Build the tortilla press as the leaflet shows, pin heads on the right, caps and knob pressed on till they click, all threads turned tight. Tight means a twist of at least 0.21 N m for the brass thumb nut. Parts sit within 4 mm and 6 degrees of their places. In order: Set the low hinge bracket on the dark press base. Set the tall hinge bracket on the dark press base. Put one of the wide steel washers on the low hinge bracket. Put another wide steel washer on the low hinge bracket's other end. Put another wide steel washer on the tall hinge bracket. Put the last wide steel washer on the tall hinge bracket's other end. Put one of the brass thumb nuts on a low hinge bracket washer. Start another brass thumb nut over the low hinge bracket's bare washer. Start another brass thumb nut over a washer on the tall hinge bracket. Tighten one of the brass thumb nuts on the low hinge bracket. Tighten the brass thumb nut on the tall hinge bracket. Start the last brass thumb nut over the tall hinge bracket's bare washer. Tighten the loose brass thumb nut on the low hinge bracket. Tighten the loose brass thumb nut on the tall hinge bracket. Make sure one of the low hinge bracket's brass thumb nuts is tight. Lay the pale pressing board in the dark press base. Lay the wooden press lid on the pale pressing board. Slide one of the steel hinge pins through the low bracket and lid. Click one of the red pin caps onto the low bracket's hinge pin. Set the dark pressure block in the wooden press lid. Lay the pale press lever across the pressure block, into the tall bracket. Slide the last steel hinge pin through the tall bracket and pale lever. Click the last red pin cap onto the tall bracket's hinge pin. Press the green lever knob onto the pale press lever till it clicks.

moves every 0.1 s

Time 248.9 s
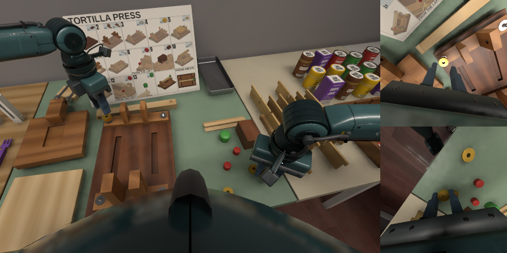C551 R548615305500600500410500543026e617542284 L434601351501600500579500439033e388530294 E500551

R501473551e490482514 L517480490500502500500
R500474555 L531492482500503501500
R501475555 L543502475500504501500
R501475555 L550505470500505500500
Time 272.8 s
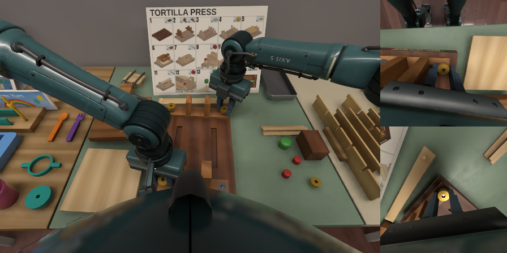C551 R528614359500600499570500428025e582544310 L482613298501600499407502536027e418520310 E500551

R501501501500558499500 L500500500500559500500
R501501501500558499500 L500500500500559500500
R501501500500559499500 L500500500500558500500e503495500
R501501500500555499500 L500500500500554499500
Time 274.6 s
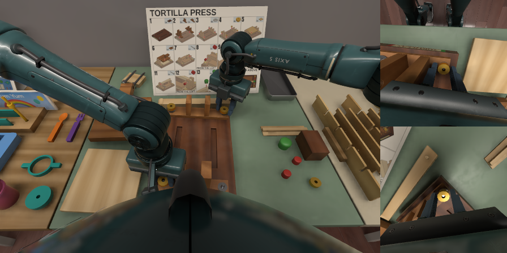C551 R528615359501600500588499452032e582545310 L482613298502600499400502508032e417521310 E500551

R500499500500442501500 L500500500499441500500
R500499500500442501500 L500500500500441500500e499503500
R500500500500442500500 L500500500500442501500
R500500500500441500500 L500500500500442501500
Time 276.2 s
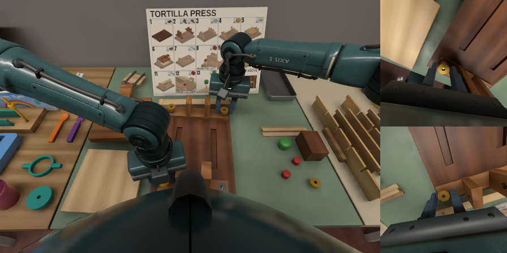C551 R528615359501600500400501506032e582544310 L482613298502600499593499536032e413531310 E500551

R500501500500491500500 L500500500500491500500
R500500500500535500500 L500500500500535500500e502494500
R500500500500555500500 L500500500500555500500
R500500500500559500500 L500500500500559500500
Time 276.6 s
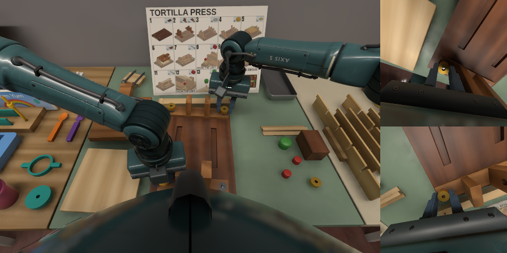C551 R528614359500600500406501535027e582544310 L482612298501600499600499507025e413529310 E500551

R500500500500559500500 L500500500500559500500e503492501
R500500500500558500500 L500500500500559499500
R500500500500558500500 L500500500500558499500
R500500500500559500500 L500500500500558499500e502494499
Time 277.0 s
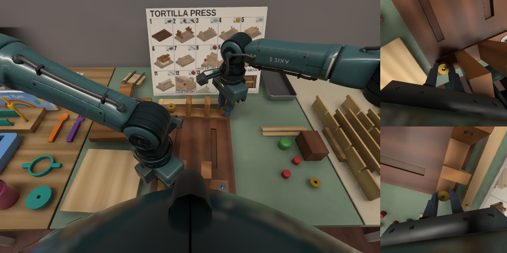C551 R528615359500600500469500595027e582545310 L482613298501600499568498426025e414527310 E500551

R500500500500559499500e500496500 L500500500500559500500
R500500500500558499500 L500500500501559500500
R500500500500558500500 L500500500501558499500
R500500500500558500500 L500500500500558500500
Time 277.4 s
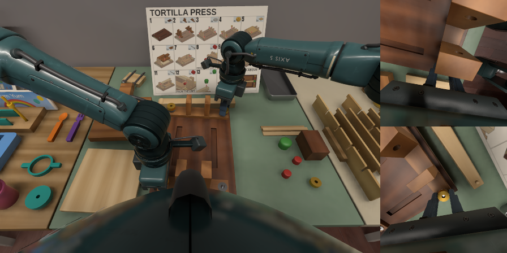C551 R528614359500600500555500584027e582544310 L482613298502600499485499401025e415524310 E500551

R500500500500558500500 L500500500500559500500e504494500
R500500500500559499500 L500500500500559500500
R500500500500559499500 L500500500501558500500
R500500500500558500500 L500500500501558499500e503495500
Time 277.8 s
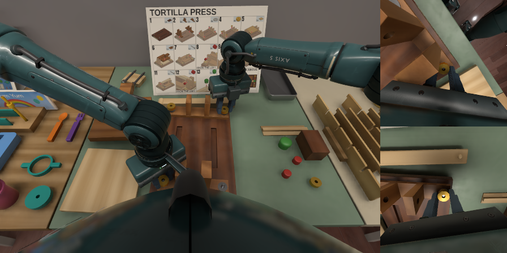C551 R528614359500600499600500509027e582544310 L482613297501600499413500450025e417522310 E500551

R500500500500558500500 L500500500500559499500
R500500500500559499500 L500500500500559499500
R500500500500559499500 L500500500500558499500
R501500500500558499500 L500500500500558499500e503495499
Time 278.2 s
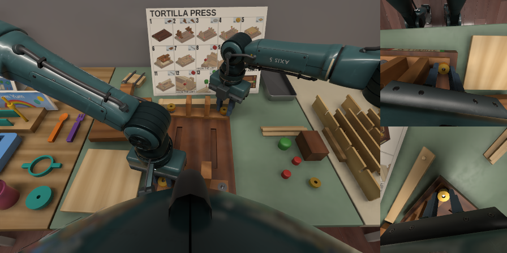C551 R528615359500600500577500436027e582545310 L482613298501600499404501526025e418521310 E500551

R501500500500558499500 L501500500500558499500
R501500500500558500500 L500500500500559499500
R501500500500559500500 L500500500500559499500
R500500500500555499500 L500500500500554499500e502496499
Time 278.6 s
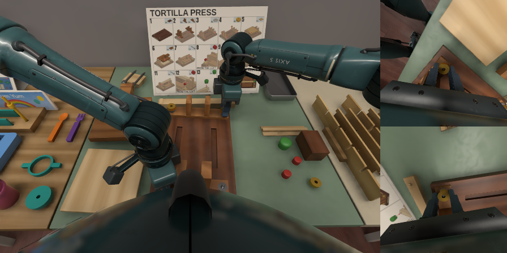C551 R528615359500600500487500401027e582546310 L482613298501600499471502596025e419520310 E500551

R501500500500534499500 L500500500500533500500
L500500500500512500500
hold
R501500500500500500500
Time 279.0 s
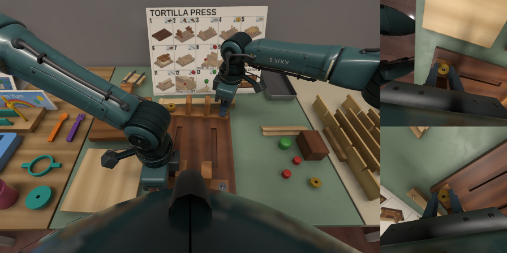C551 R528615359500600500459500409027e582546310 L482613298501600499501501600025e419518310 E500551

R501500500500496500510 L500500500500495500510
R501500500500475500505e498496502 L500500500500475500507
R500500500500453500500 L501500500500453500500
R499500500500443500500 L500500500500443500500
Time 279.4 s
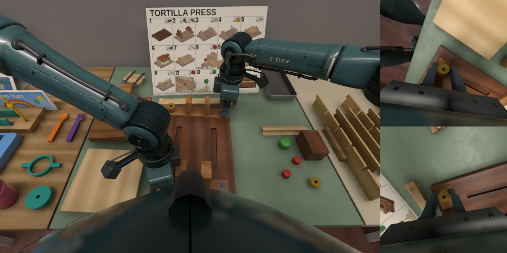C551 R528615359501600500494500400032e582545310 L483613298501600499464502593032e419519310 E500551

R499500500500441500500 L500500500500442500500e498502500
R500500500500442500500 L500500500500442500500
R500500500499442500500 L500500500500442500500
R500500500499442500500 L500500500500442500500e498503500
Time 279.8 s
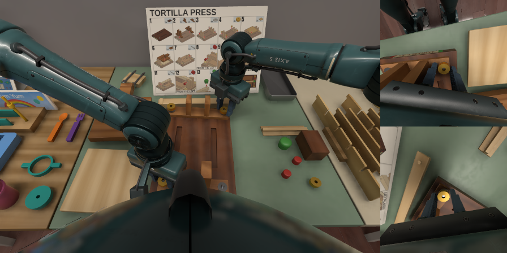C551 R528615359501600500575499433032e582545310 L482613298502600499405502530032e417521310 E500551

R499500500500441501500 L500500500499441500500
R500500500500441501500 L500499500499441500500
R500500500500442500500 L500500500500442501500e499502501
R500500500500442500500 L500500500500442501500
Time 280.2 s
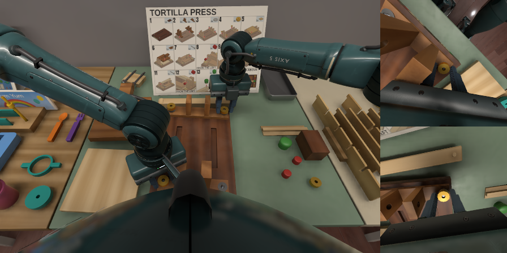C551 R528614359500600499600500506032e582545310 L482613298502600499411501454032e417523310 E500551

R500500500500442500500 L500500500500442500500e498503500
R500500500500442501500 L500500500500442500500
R500499500500442501500 L500500500499442500500
R501500500500442500500 L500500500499441500500e498504500
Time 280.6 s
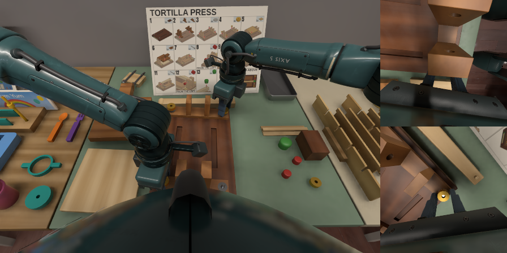C551 R528614359500600500549500587032e582545310 L483613298501600499491499400032e415525310 E500551

R500500500500441500500 L500500500500441500500
R499500500500441500500 L500500500500442500500
R500500500500442500500 L500500500499442500500e498504499
R500500500500442500500e499497501 L500500500500442500500
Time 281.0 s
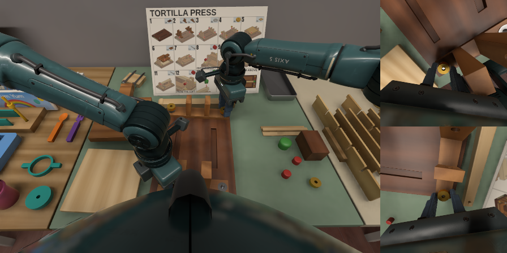C551 R528614359501600500462500592032e582544310 L483613298502600499573498431032e414526310 E500551

R501500500500442500500 L500500500500442501500
R500499500500442500500 L500500500499442500500
R500500500499442500500 L500500500500441500500
R500500500499442500500 L500500500500441500500e498506499
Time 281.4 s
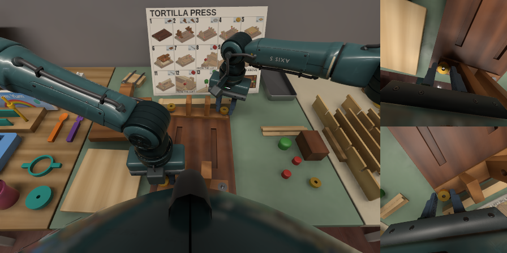C551 R528615359500600500404501528032e582544310 L483613298501600499599499514032e413530310 E500551

R500500500500450500468 L500500500500450500468
R500499500500490500500 L500499500500492500500
R500499500500533500500 L500499500500535500500e502494501
R500500500500553500500 L500499500500554500500
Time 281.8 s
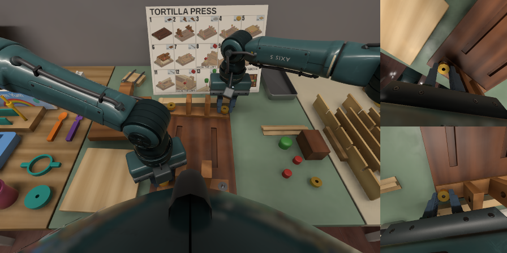C551 R528614359500600499401500512026e582544310 L482613298501600499596499529027e413530310 E500551

R500500500500556500500 L500499500500558499500
R500500500500556499500 L500499500500558499500e502494499
R500500500500556499500 L500499500500558500500
R501500500500556500500 L500500500500558500500
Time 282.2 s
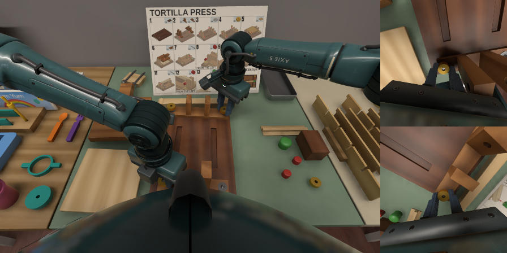C551 R528614359500600499444501583025e582544310 L482613298501600499583498444027e414527310 E500551

R501500500500556500500 L500500500500558500500e503493501
R500500500500556499500 L500500500500558500500
R500500500500557499500 L500500500500558500500
R500500500500557499500 L500500500501558499500e502494499
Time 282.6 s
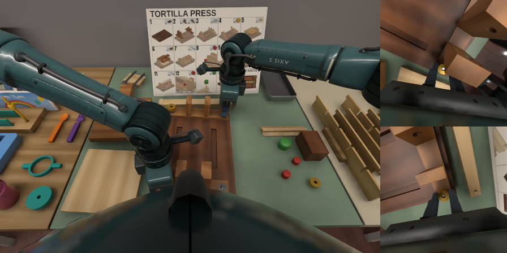C551 R528615359500600500527500596025e582545310 L483614298501600499508498400027e416526310 E500551

R500500500500556499500e500498500 L500500500501557499500
R500500500500555499500 L500500500501557500500
R500500500500556499500 L500500500501558500500
R500500500500556499500 L500500500500558500500
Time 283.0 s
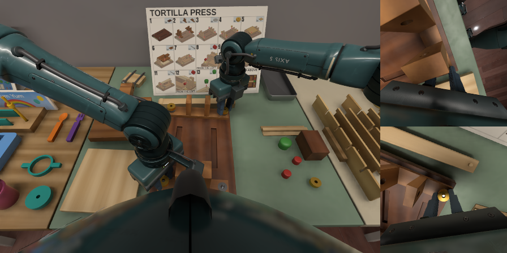C551 R528615359500600500590500543025e582545310 L482613297501600499428500430027e417523310 E500551

R500500500500556499500 L500500501500558500500e502494500
R500500500500556499500 L500500501500558499500
R500500500500556499500 L500500501501558499500
R500500500500556499500e499497499 L500500501501558499500e502495499
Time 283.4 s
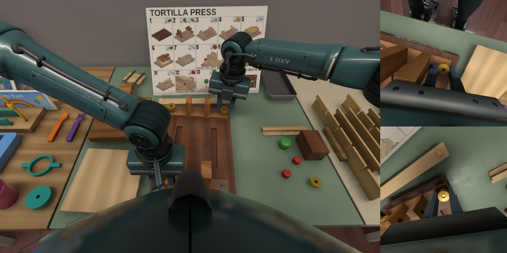C551 R528615359500600500591500459025e582545310 L482613297501600498401501511027e417521310 E500551

R500500500500556499500 L500500501501558499500
R500500500500556499500 L501500501500558499500
R500500500500556499500 L501500500500558500500e503496500
R500500500500557500500 L500500499500558500500
